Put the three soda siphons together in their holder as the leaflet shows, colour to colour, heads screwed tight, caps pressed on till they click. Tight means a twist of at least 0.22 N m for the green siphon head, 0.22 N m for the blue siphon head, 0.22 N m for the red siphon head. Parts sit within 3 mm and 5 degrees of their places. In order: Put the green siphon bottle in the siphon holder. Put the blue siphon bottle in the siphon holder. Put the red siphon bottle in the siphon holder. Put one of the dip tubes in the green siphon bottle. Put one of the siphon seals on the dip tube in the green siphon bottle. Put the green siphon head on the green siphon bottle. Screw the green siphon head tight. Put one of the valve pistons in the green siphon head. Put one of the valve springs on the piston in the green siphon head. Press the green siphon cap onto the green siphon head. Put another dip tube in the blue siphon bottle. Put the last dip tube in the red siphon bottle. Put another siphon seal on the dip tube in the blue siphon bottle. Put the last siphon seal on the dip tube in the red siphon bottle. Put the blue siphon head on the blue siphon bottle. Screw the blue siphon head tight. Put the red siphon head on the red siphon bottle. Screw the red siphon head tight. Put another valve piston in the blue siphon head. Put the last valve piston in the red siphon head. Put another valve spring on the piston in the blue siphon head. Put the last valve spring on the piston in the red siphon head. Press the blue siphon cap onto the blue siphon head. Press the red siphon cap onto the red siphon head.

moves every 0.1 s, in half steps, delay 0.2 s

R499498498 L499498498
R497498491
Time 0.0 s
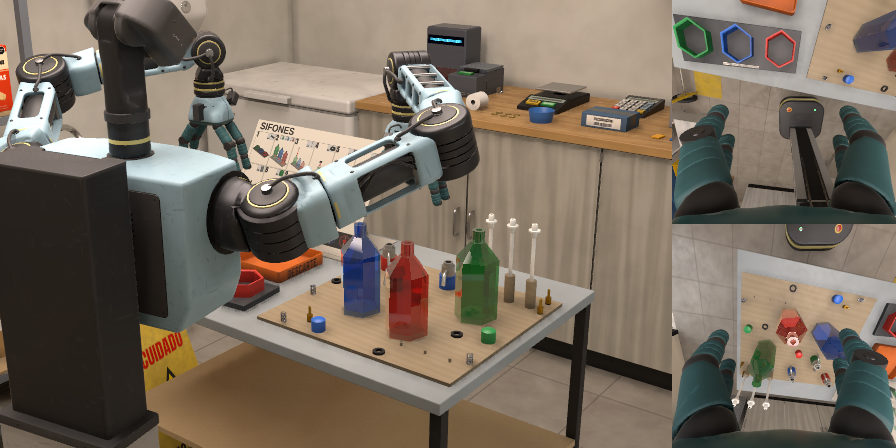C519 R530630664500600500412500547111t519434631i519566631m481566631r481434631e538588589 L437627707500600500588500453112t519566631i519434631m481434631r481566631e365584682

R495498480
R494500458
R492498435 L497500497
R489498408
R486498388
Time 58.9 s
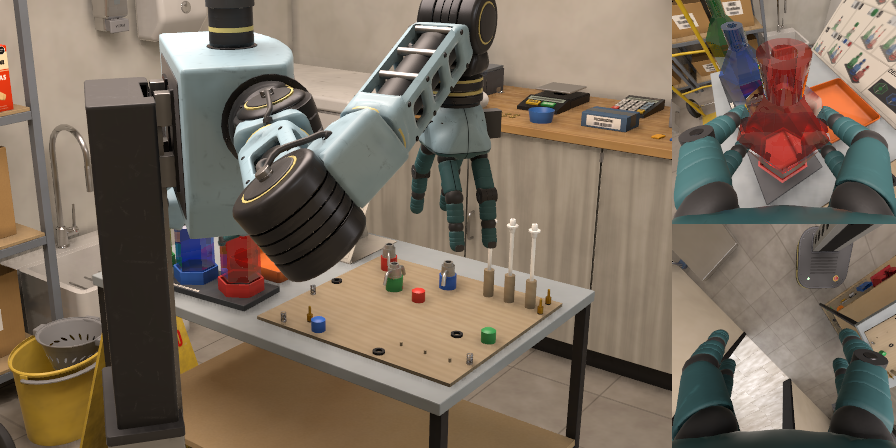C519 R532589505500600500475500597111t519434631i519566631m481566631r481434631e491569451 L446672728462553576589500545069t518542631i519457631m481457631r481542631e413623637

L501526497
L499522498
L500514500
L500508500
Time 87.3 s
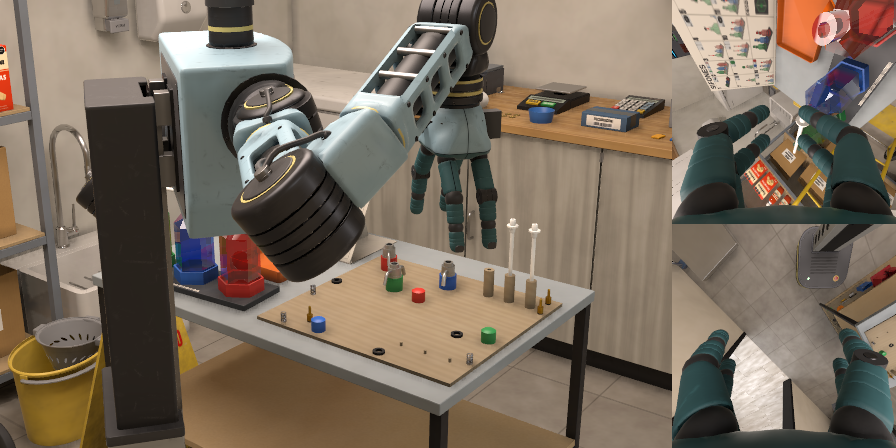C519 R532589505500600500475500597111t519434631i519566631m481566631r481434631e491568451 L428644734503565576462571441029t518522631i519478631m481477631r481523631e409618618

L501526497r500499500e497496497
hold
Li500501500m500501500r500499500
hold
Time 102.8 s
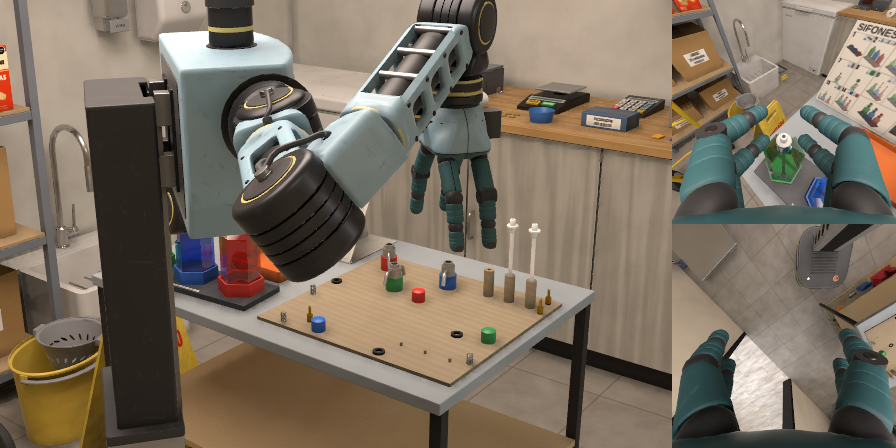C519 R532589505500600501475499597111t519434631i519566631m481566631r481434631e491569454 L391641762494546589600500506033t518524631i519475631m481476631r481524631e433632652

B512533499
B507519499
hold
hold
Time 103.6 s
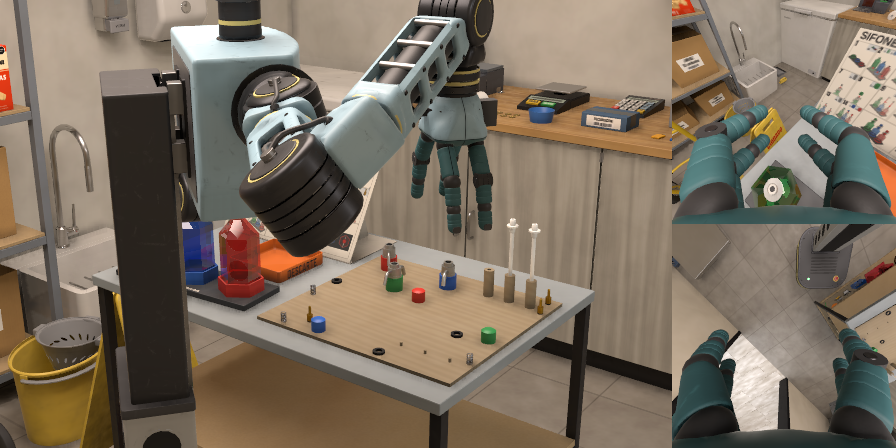C519 R533589519500600501475499597111t519434631i519566631m481566631r481434631e492569467 L393641776495546589600500506033t518524631i519475631m481476631r481524631e435632665

hold
hold
hold
hold
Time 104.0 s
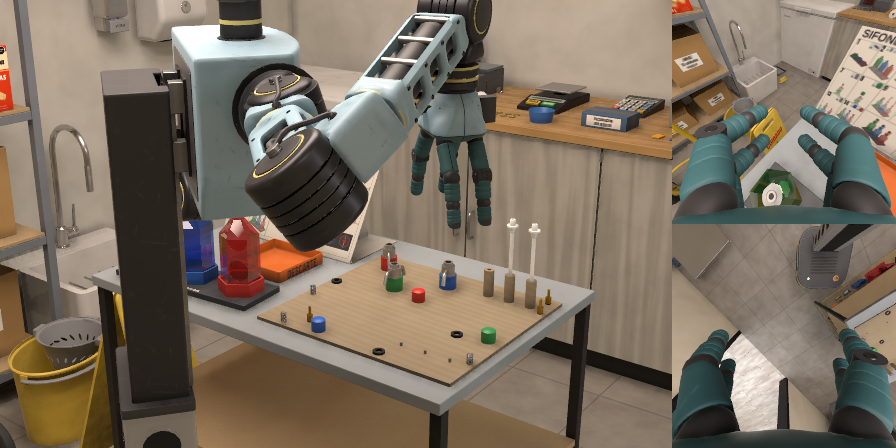C519 R533588523500600500475500597111t519434631i519566631m481566631r481434631e492569468 L394643779495547588600500506033t518524631i519475631m481476631r481524631e435632665

hold
hold
Le490498495
Le462490475
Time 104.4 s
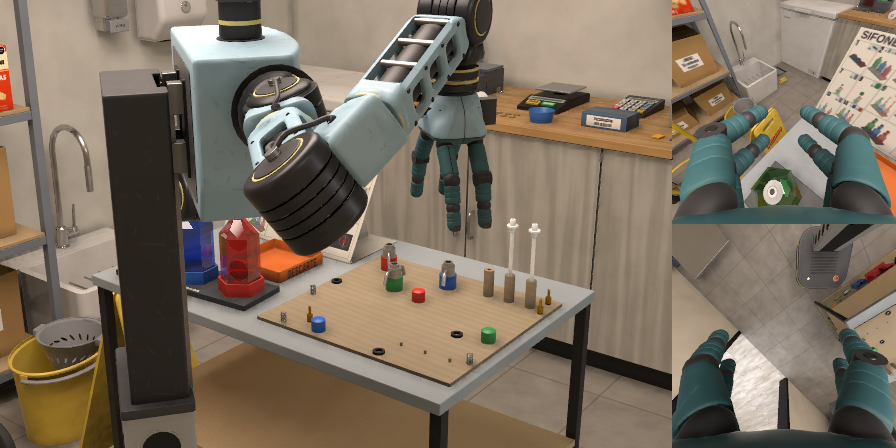C519 R533589521500600500475500597111t519434631i519566631m481566631r481434631e492569467 L394642778495547588600500506033t518524631i519475631m481476631r481524631e435632665

Le430480459
L499498498e411468451
Le403456453
Le403446458
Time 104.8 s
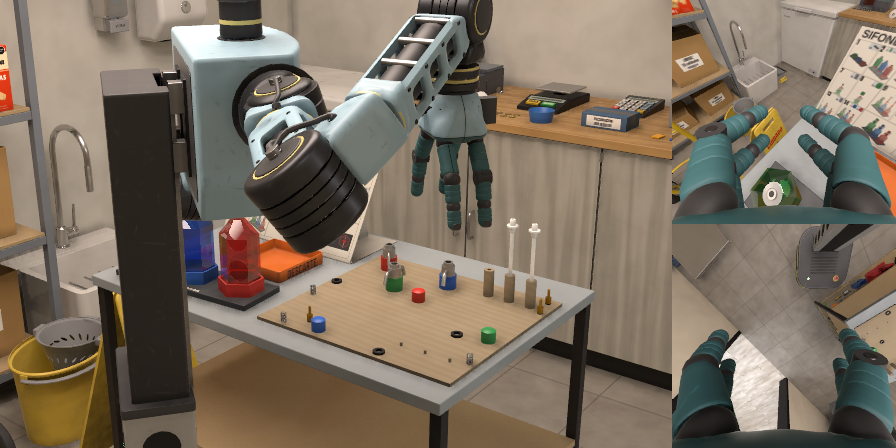C519 R533589522500600500475500597111t519434631i519566631m481566631r481434631e492569467 L394642778494547588600501506033t518524631i519475631m481476631r481524631e426629660

Le405438465
Le412434473
Le437446484
hold
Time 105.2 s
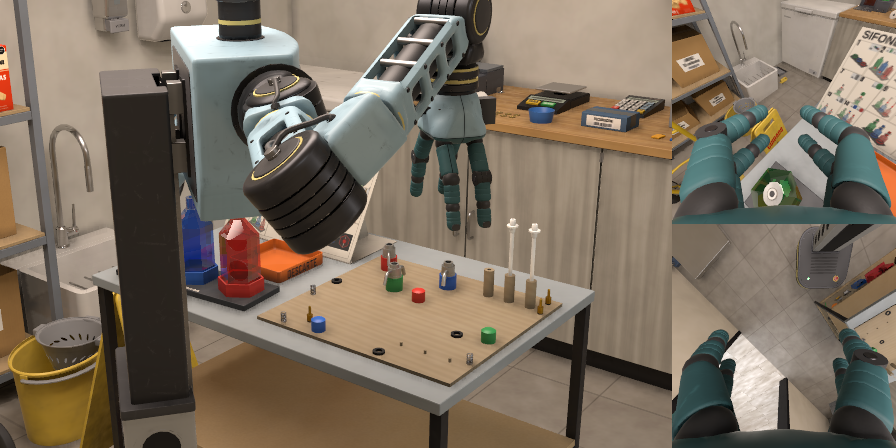C519 R533589522500600500475500597111t519434631i519566631m481566631r481434631e492569467 L393642778494547588600501506033t518524631i519475631m481476631r481524631e411620655

hold
hold
hold
L511498494496498499500
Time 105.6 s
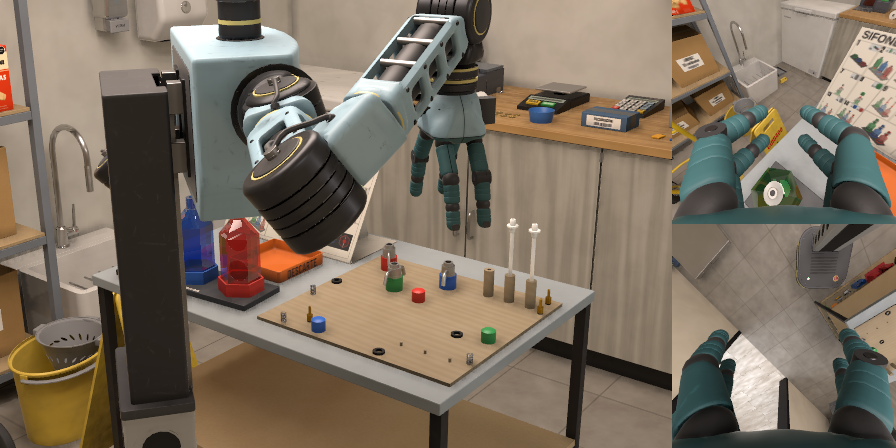C519 R533589522500600500475500597111t519434631i519566631m481566631r481434631e492569467 L393642778495547588600500506033t518524631i519475631m481476631r481524631e406616654

L524494483494496500500
L546494469487492498500
L568492457480488498500
L589496446473482497500
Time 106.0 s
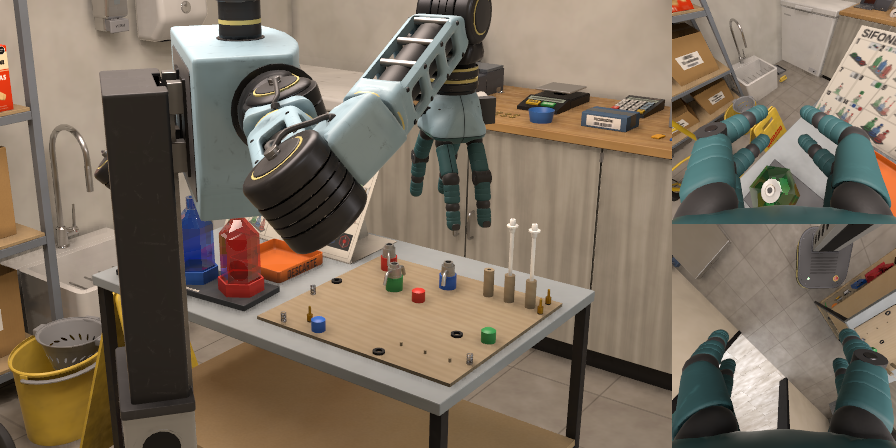C519 R533589522500600500475500597111t519434631i519566631m481566631r481434631e492569467 L395642776494549587600500507033t518524631i519475631m481476631r481524631e408618652

L603500438468478494500e545536489
L613506435464476494500e544534499
L617510436463476492500e543530513
L619514439463476492500e547530526
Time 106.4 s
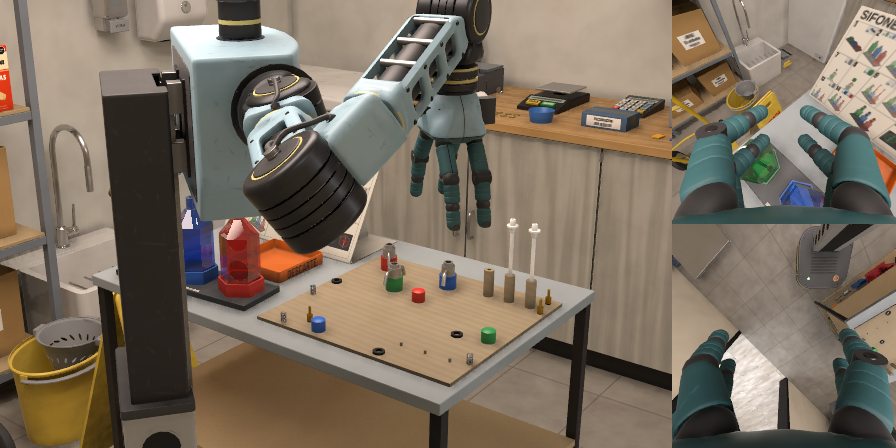C519 R533589521500600500475500597111t519434631i519566631m481566631r481434631e492569467 L407642768488559580599500515033t518524631i519476631m481476631r481524631e414623650

L623516444464476489500e549528538
L625518450464476487500e555526549
L626520454463476485500e560524555
L625524458463476485500e567522559
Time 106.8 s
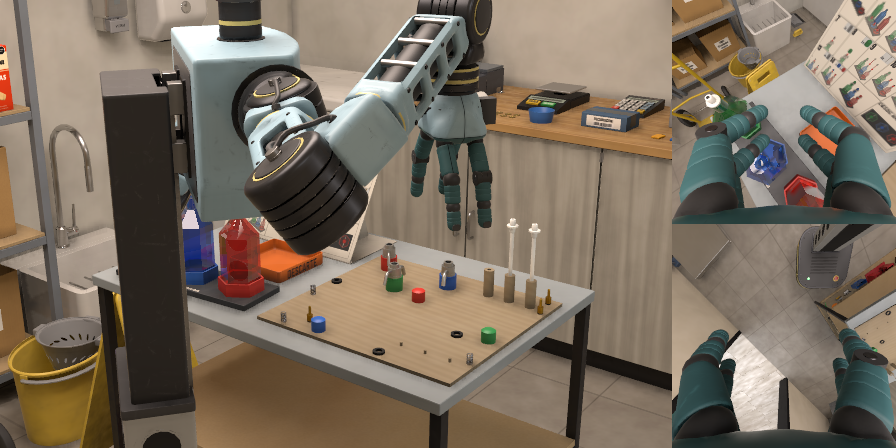C519 R533589521500600500475500597111t519434631i519566631m481566631r481434631e492569467 L429644756480576562595500530033t518524631i519476631m481476631r481525631e424629654

L627530462465476485500e573520557
L622540466467478484500e577518549
L615552472469478483500e577514539
L608564477471480485500e575512527
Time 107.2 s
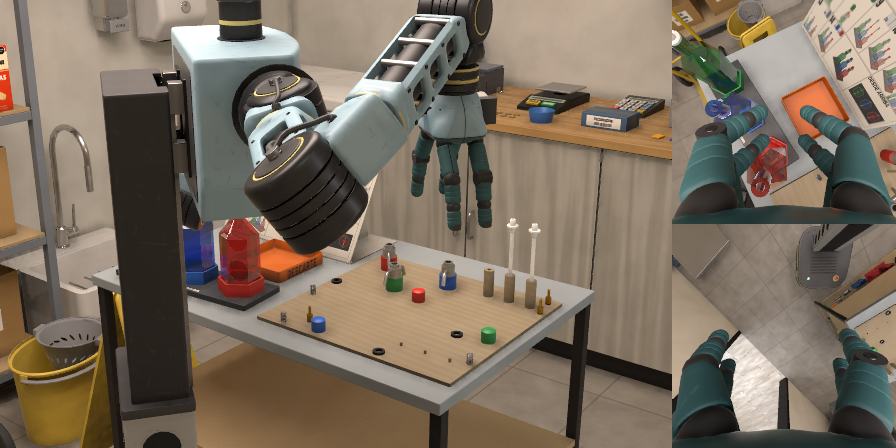C519 R533589522500600500475500597111t519434631i519566631m481566631r481434631e492569467 L450649748480588543590500543033t518524631i519476631m481476631r481525631e435633662

L601576480474482486500e572510517
L596586483476484485500e569508510
L593590487478484485500e566506507
L593592489479484482500e566502507
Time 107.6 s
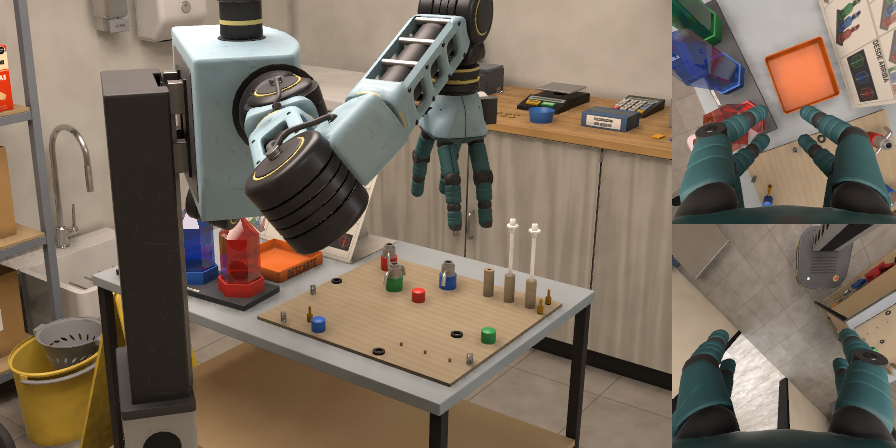C519 R533589522500600500475500597111t519434631i519566631m481566631r481434631e492569467 L468660744483595526585501553033t518524631i519476631m481476631r481525631e447635665

L592592489481484483500e565498509
L590594492481484483500e563496512
L587592495481484483500e561492517
L580586498483486483500e554490521
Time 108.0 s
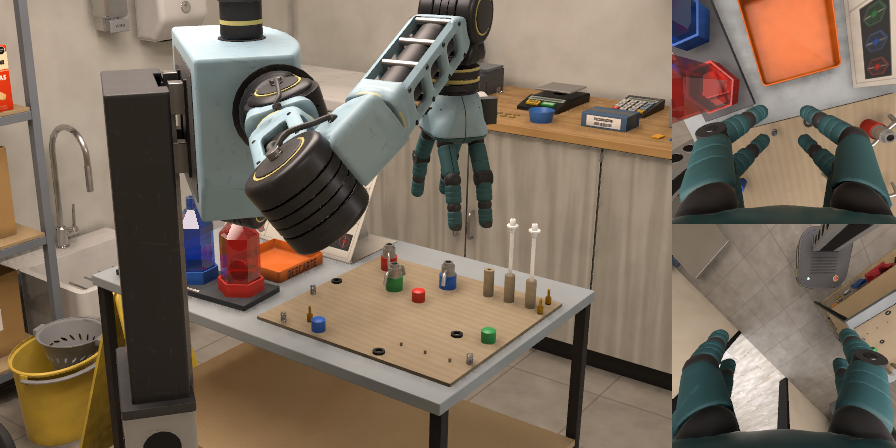C519 R533589522500600500475500597111t519434631i519566631m481566631r481434631e492569467 L484676742489599512579501561033t518524631i519476631m481476631r481525631e459634667

L569576497487488486500
L550558497492492488500
L531540498495494491500
L515522501
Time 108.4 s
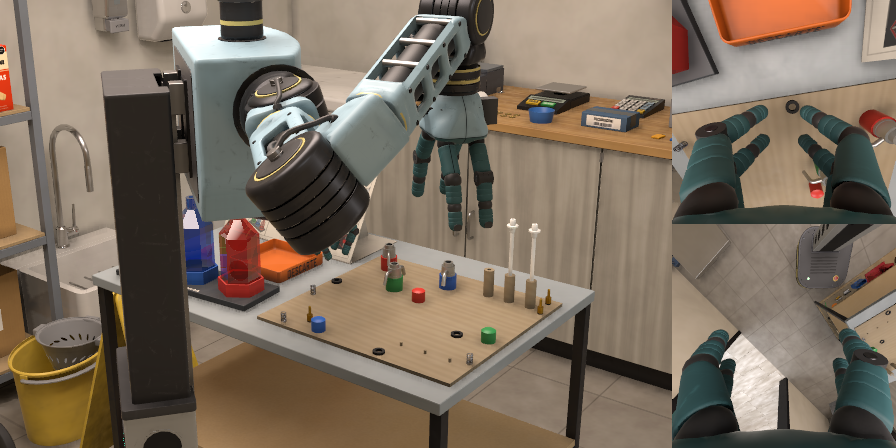C519 R533589522500600500475500597111t519434631i519566631m481566631r481434631e492569467 L497690741496600501574502567033t518524631i519476631m481476631r481525631e467633671

L506512500
hold
L500502500
hold
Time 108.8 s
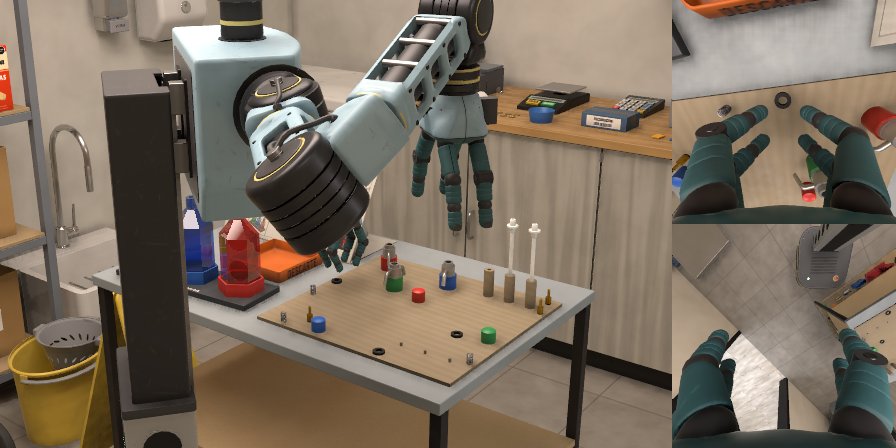C519 R533589522500600500475500597111t519434631i519566631m481566631r481434631e492569467 L500694740499600500573501569033t518524631i519476631m481476631r481525631e469632672

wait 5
L496500501
hold
hold
hold
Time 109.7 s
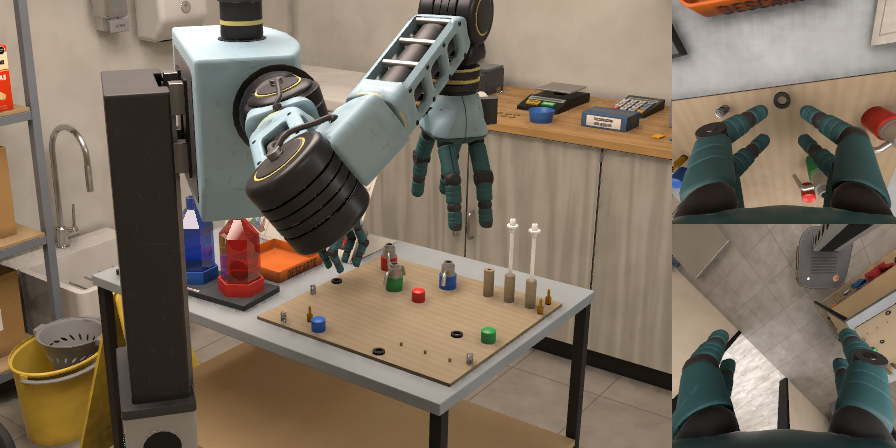C519 R533589522500600500475500597111t519434631i519566631m481566631r481434631e492569467 L500695741499600500573500569033t518524631i519476631m481476631r481525631e468632672

hold
L497504499
L499512496
L499522496
L498530494
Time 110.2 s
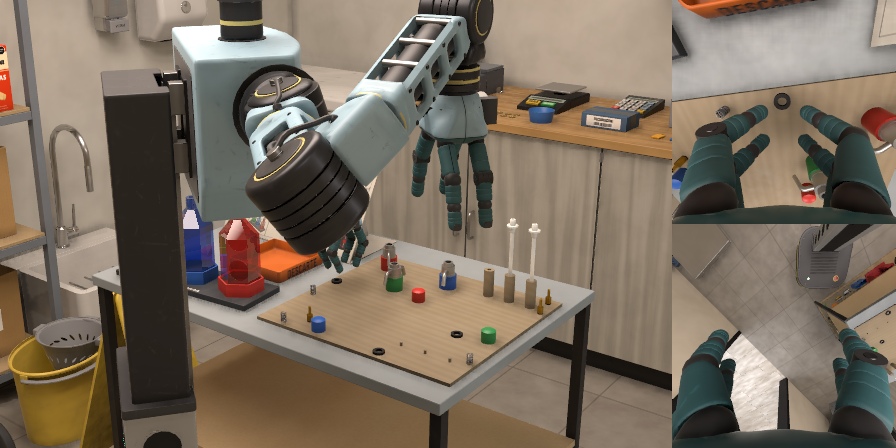C519 R533589522500600500475500597111t519434631i519566631m481566631r481434631e492569467 L500695741500600500573500569033t518524631i519476631m481476631r481525631e468632672

L498534494
L498534494
L499528496
L497520499
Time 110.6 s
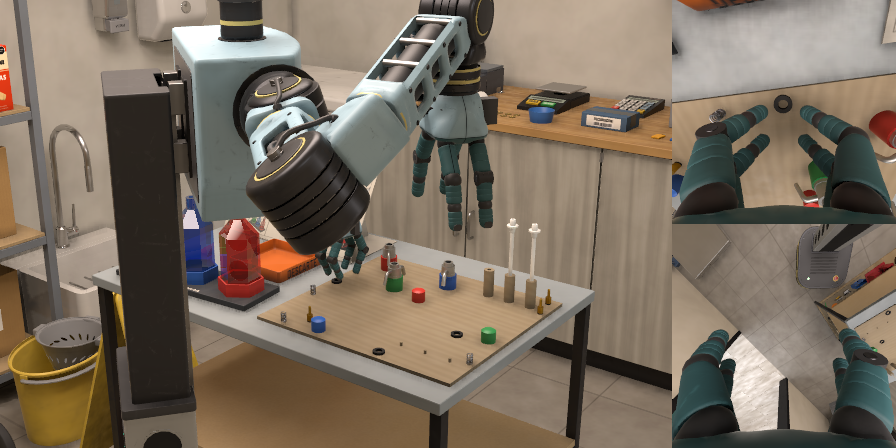C519 R533589522500600500475500597111t519434631i519566631m481566631r481434631e492569467 L500699740499600500573501569033t518524631i519476631m481476631r481525631e469632672

L498512501501500497500
L497508499
hold
hold
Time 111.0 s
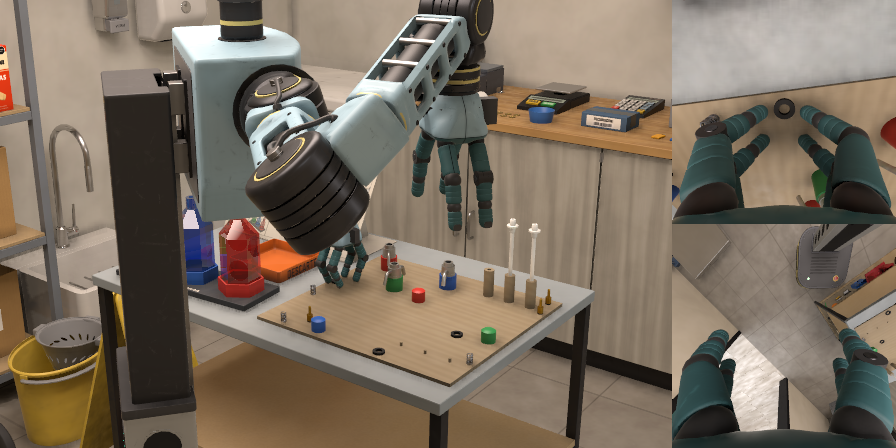C519 R533589522500600500475500597111t519434631i519566631m481566631r481434631e492569467 L500704740500600500573500569033t518524631i519476631m481476631r481525631e469632672

hold
Lt500495500i500505500m500504500r500495500
hold
Lt500495500m500504500r500495500
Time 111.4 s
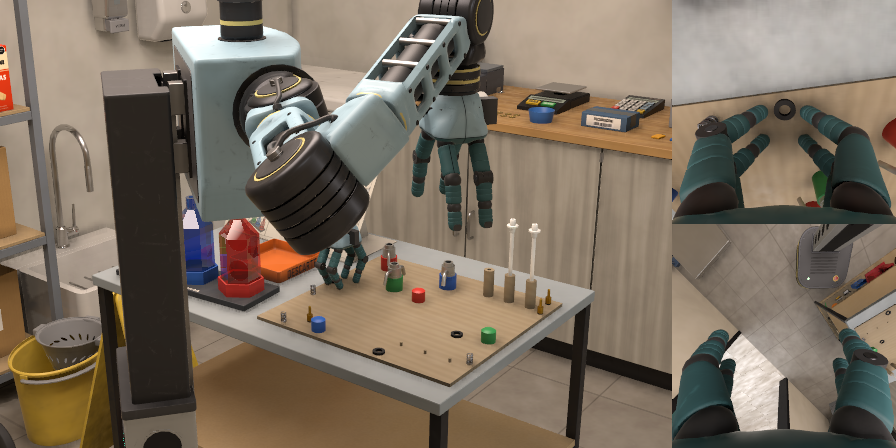C519 R533589522500600500475500597111t519434631i519566631m481566631r481434631e492569467 L500704739500600500573500569031t518523631i519476631m481476631r481524631e469632672

Lt500495500i500505500m500504500r500495500
Lt500495500i500505500m500504500r500495500
Lt500495500i500505500m500504500r500495500
Li500505500m500504500r500495500
